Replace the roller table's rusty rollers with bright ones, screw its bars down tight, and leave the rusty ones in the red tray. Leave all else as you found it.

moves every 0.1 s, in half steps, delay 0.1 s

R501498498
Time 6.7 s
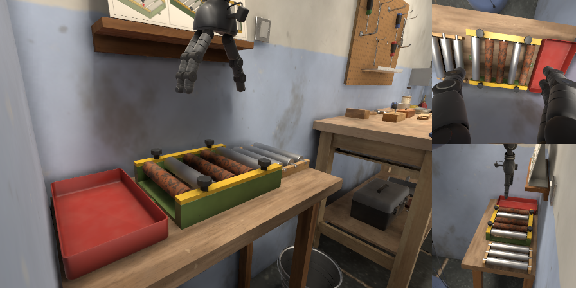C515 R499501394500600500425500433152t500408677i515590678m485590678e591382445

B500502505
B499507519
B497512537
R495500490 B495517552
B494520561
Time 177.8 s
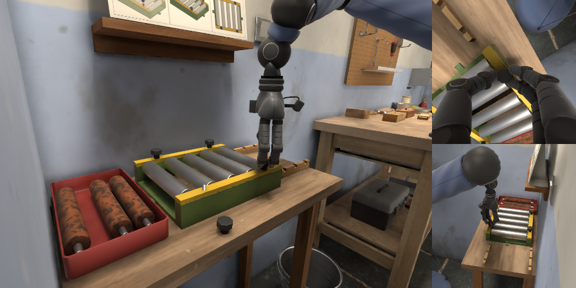C515 R534548394500600500470500405019t500477676i515518676m485519676e605423466

R497496495500600500500
R497496497500600500500e501516509
R495496496500600500500
R494496498500600500500e499514508
R496496499500600500500
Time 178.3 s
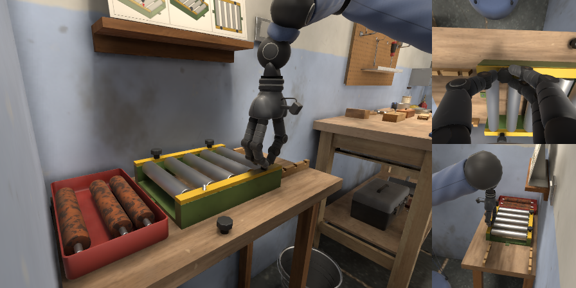C515 R534548393500600500410500456019t500477676i515518676m485519676e604426468

R496496499502580501500t500515494i500491497m500491497
Rt500501500i500499500m500499500
R496496499499490502500t500499500i500501500m500501500e506498502
R498496499499444502500t500498500i500503500m500503500
R498496499500416500500t500498499i500504500m500504500
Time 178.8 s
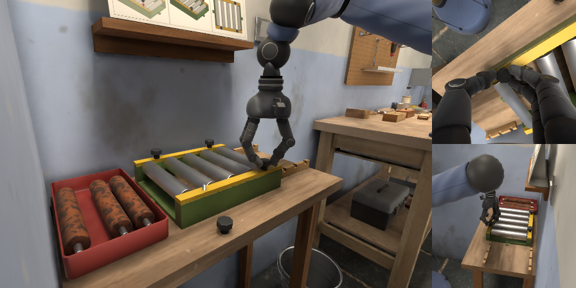C515 R533548393499600500402499480024t500473677i515519676m485520676e604427468

R501498498500406500500t500497499i500507500m500506500e504492495
R501498496500404500500t500496500i500507501m500506501
R501496496502402501500i500506502m500506502e504488495
R501496498502404501500i500504502
R501498496500404500500i500503501m500503501e504490495
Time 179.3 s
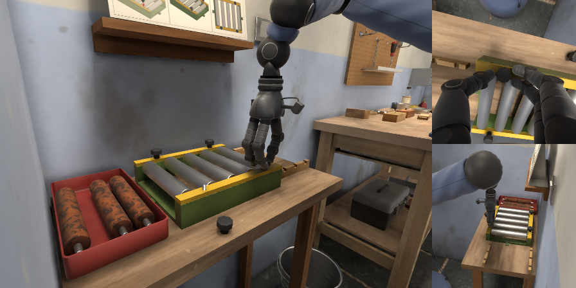C515 R533548393499600500446500416036t500469676i515527678m485528678e604424467

R501498496500404500500
R501498498500402500500e504490495
R501496498500402500500
R501496498500404500500e504490495
R503498499502404501500
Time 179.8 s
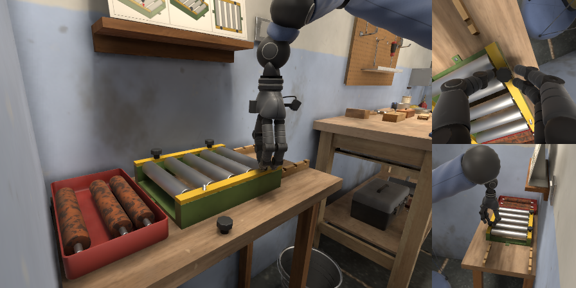C515 R533548393500600499540500408038t500469676i515529678m485529678e605420465

R503498497502404501500e504490495
R501498496500404500500
R501496498500404500500e506490496
R500498500500404500500
R501498498500404500500e504488495
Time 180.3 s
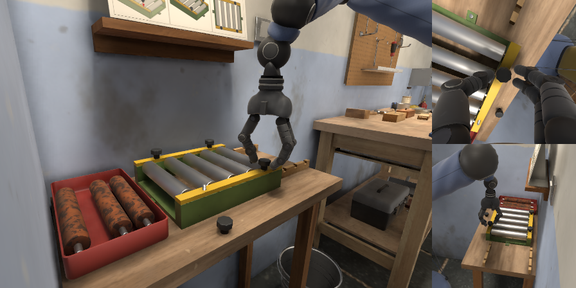C515 R533548394500600500596500473038t500469676i515529678m485529678e606417462

R501498498500404500500
R501496498500404500500e504488495
R501498498500402500500
R501498498500402500500e504488493
R501498498500404500500
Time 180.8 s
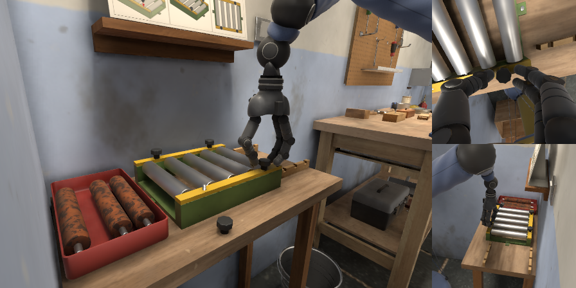C515 R533548394500600500586500551038t500469676i515529678m485529678e606413460

R501496498500404500500e504488493
R501496498499404502500
R499496497499404502500e503488491
R501498498500404500500
R499498496502404501500
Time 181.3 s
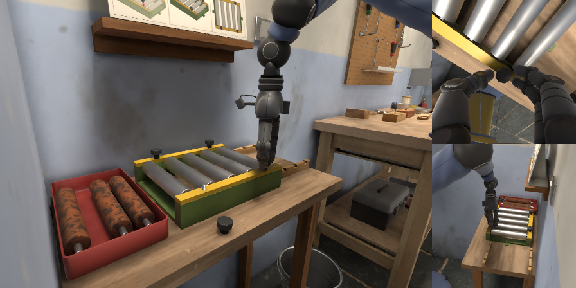C515 R533548394499600500514501599038t500469676i515529678m485529678e607409457

R499498496500404500500e501490492
R501498498500404500500
R501498498500422500500t500507500i500491500m500492500
R501498498500456500500t500511500i500488500m500488500
R499498497500484500500t500511500i500489500m500489500
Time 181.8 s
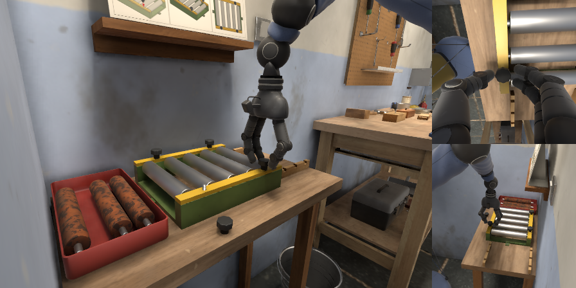C515 R533548394500600499438500579028t500473677i515523678m485523678e607407455

Rt500501499i500500499m500500499
Rt500509495i500497497m500497497
R500498500t500518492i500490495m500490495
Rt500525489i500485494m500485494
R498496499502522501500t500525489i500486494m500486494e500500500
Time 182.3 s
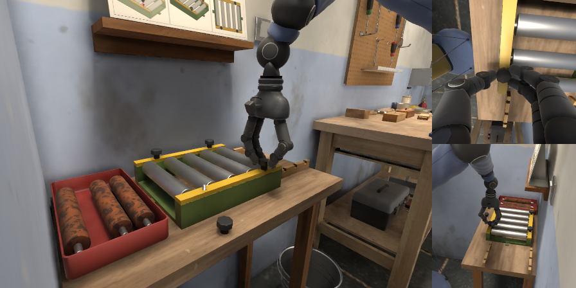C515 R533548393500600499437500577020t500475676i515518676m485518676e607407455

R500496500502562501500t500527488i500483494m500484494
R500496500500590500500e500514513
R500496500500598500500
R500496500500600500500
R500496500500602500500e501518515
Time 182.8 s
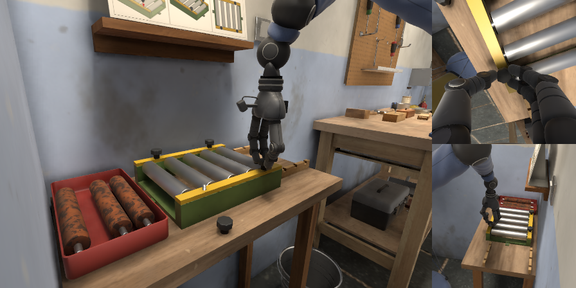C515 R533548393500600500495500600019t500476675i515517676m485518676e606410458

R500496500500602500500
R500496500502600501500e500516513
R502496501500600500500
R501496498500600500500e502516513
R501496498500602500500
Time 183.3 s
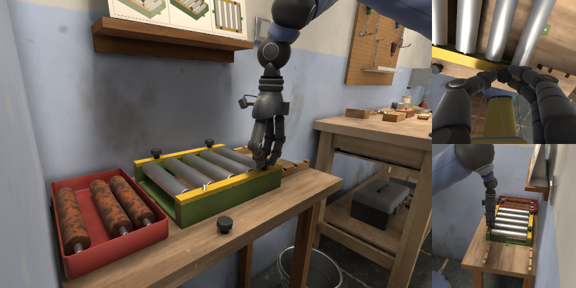C515 R533548394499600499581501559019t500476675i515517676m485518676e606413460

R501496498500602500500e501514511
R503496499500600500500
R501496496500598500500
R501496496500598500500e500516513
R501496496500600500500
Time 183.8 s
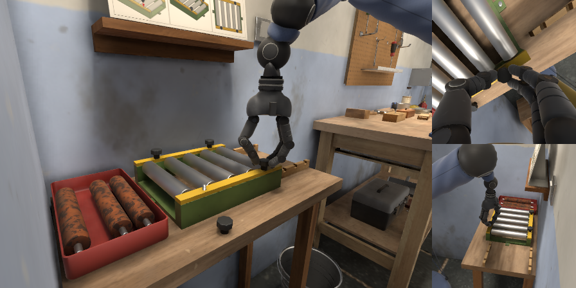C515 R533548394500600499596500471019t500476675i515517676m485518676e606417463

R501496496502598501500e501514511
R501496496500598500500
R501496496500598500500e501514511
R499496496500598500500
R499496496502598501500e499512510
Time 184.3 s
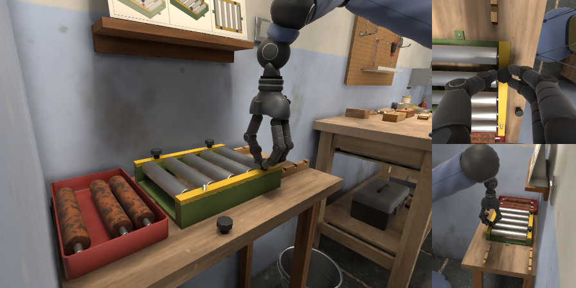C515 R533548394500600499545500411019t500477675i515517677m485518676e605421465

R499496496502598501500
R499496496500598500500e501514509
R499496497500598500500
R499496497500598500500
R497496497502598501500e499514510
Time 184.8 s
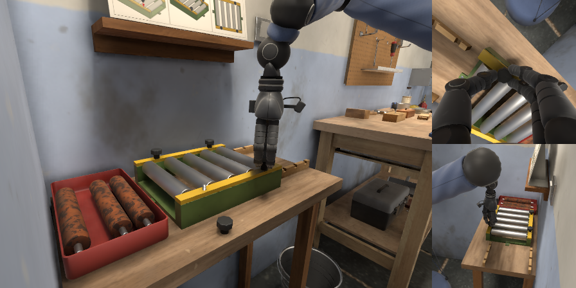C515 R533548393500600499450499414019t500476675i515517676m485518676e605425467

R497496497502600501500
R497496497500588500500e500510506
R497496497500552500500
Rt500526489m500482493
R496496501
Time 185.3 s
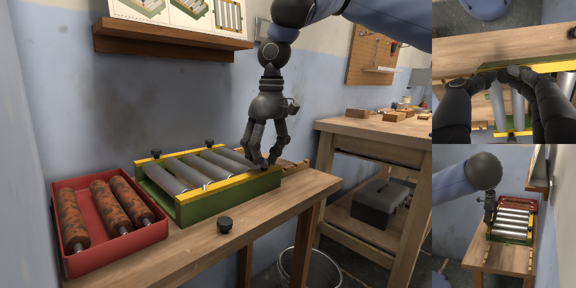C515 R534548393500600500411500455018t500476675i515515676m485519677e604426467

hold
Rt500517493i500491496m500488495
R496496501500498500500t500504499i500498499m500497499
R496492501500494500500t500499500i500501500m500501500
R496482501t500498500i500502500m500502500
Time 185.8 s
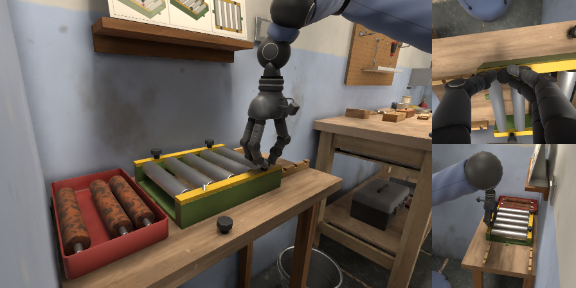C515 R533548393500600500412500452021t500474676i515516676m485520677e604426467

R494468494501498503500t500498500i500503500m500503500
R486456474501496503500t500496500i500506500m500507501
R471456448500494500500t500494500i500511501m500507501
R450476416501492498500t500496500i500511501m500507501e429480442
R437498394501490498500i500508501m500505500e404488427
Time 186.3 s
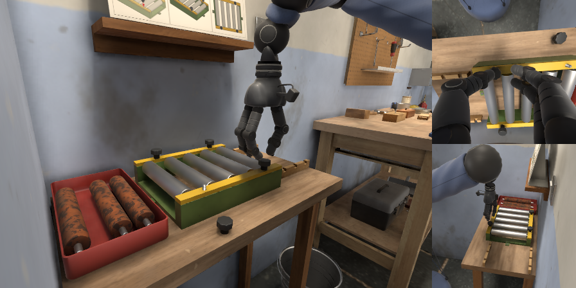C515 R527540383499600500415499448037t500468676i515527677m485527678e597420460

R431508386500490500500e398498421
R433508386499490502500m500502500e406504422
R438506390499488502500e413506420
R443510400499490502500i500501500e421512427
R457530426499492502500e437524449
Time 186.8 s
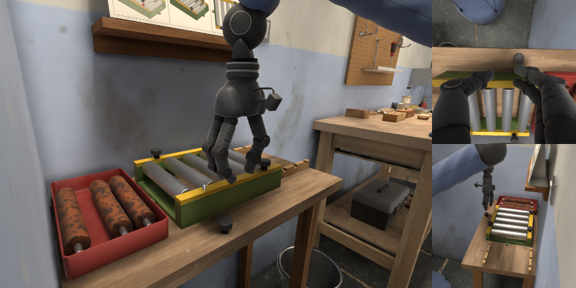C515 R509542355500600500420500440040t500468676i515531678m485531678e571420437

R474548457e454534474
R489546482
R497530495
R503512499
hold
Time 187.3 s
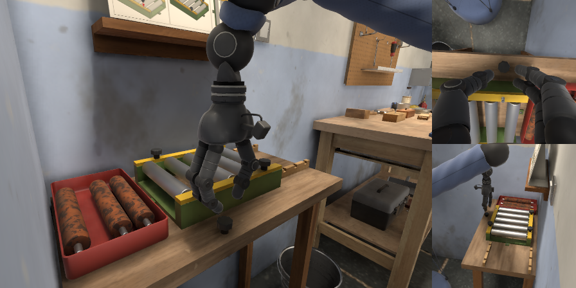C515 R505552350500600500421500439041t500468676i515531678m485531678e564426433

R501498498
hold
hold
R501516498
R501534498
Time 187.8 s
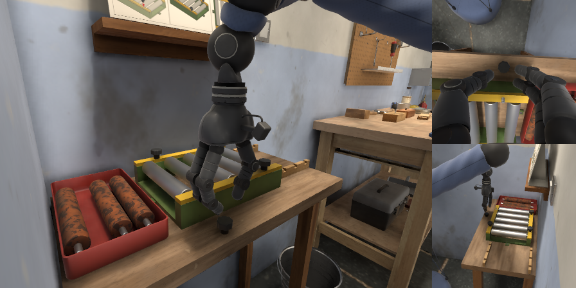C515 R505553350499600500421499439041t500468676i515531678m485531678e563426433

R501546498
R501546498e483528501
R503536499
R503524497500498500500t500503500i500496500m500497500
R501512498t500511500i500489500m500489500
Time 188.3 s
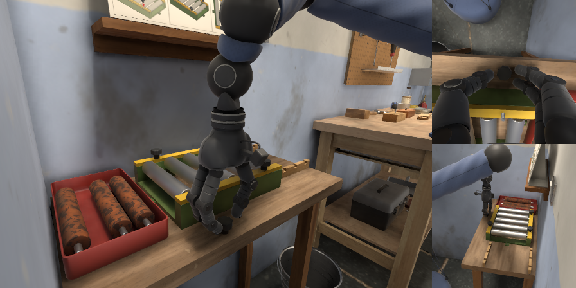C515 R506564350500600500421500438039t500468676i515530678m485530678e559433433

R501506498i500489500
Ri500494500m500494500
Rt500506498i500494498m500495499
Rt500516493i500487495m500488495
Rt500526488i500479492m500480492
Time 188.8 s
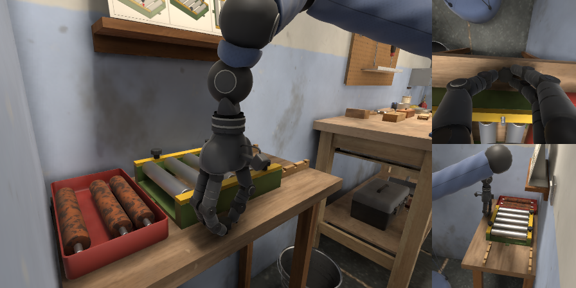C515 R506565350500600500421500438020t500479675i515521677m485521677e559434434

R499494497i500479492
R501474498t500525489i500478492m500480493
R501452498500498500500
R501434498500478500500e523456493
R499432496501454498500m500480492e525446487
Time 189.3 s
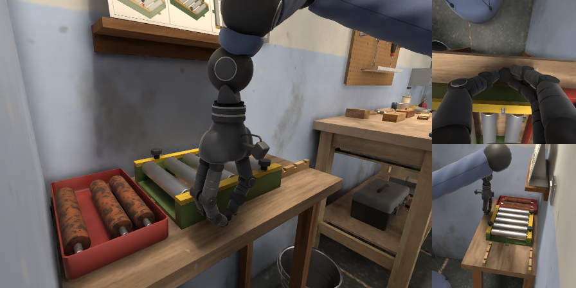C515 R505555350500600500429500430019t500479675i515521678m485520677e562428433

R497440497500430500500e524448485
R496454499500412500500e522454484
R497462503500406500500e522458484
R495464503501404498500e520460484
R492466504500404500500e518462483
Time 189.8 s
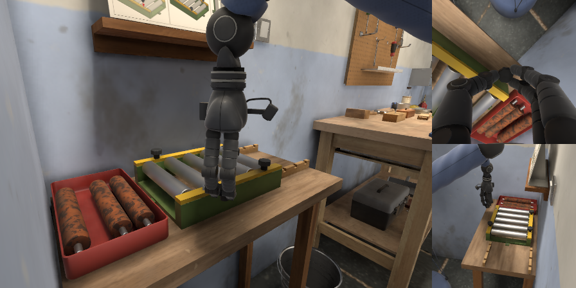C515 R504544351500600500493500400019t500479675i515521678m485520677e569414429

R492474506500406500500e518464483
R494480506500406500500e517468482
R496486505500404500500e515472482
R494488504500404500500e513472481
R494490504500406500500e511472480
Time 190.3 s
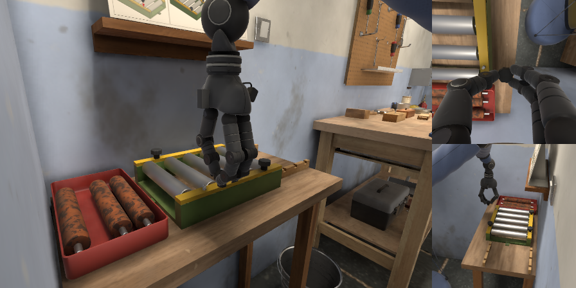C515 R502539353500600500578500438019t500479675i515521678m485520677e574405423

R494490506500406500500e511474480
R493490508500404500500e511474479
R494490506500404500500e511476479
R494492506499404502500e512476477
R491494508499404502500e510476476
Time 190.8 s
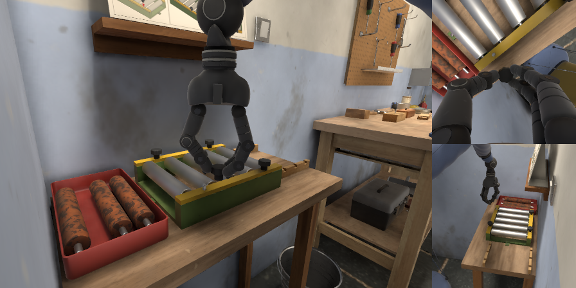C515 R501538355500600500599500513019t500479675i515521678m485520677e577397417

R490492509500402500500e511474474
R490492509500400500500e510476472
R491492508500400500500e510476470
R493492508500400500500e508476469
R492492510500400500500e509476467
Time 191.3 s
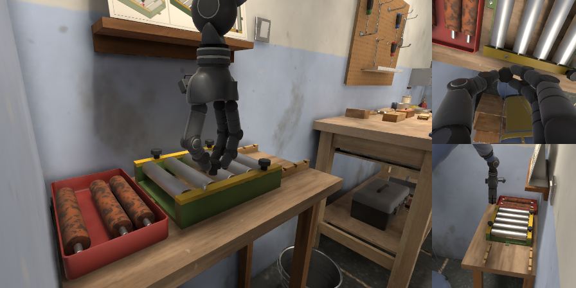C515 R498536358500600500550500586019t500479675i515521678m485520677e580390408

R492494510500400500500e509478467
R490492509500400500500e508480465
R490492509500404500500e504490482
R493492508500410500500e494514525
R494496506500422500500e490522535
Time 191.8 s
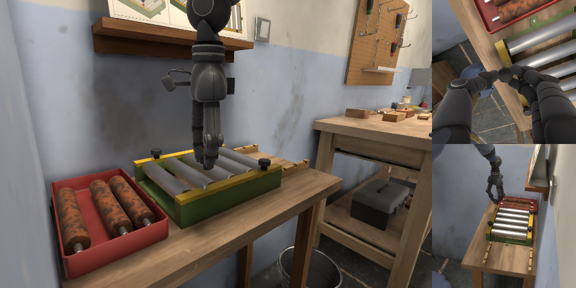C515 R496535361500600500457500591019t500479675i515521678m485520677e582386404

R496498507500440500500
R497500501500456500500
R499504497500472500500
R499510497500486500500
R500514500500494500500
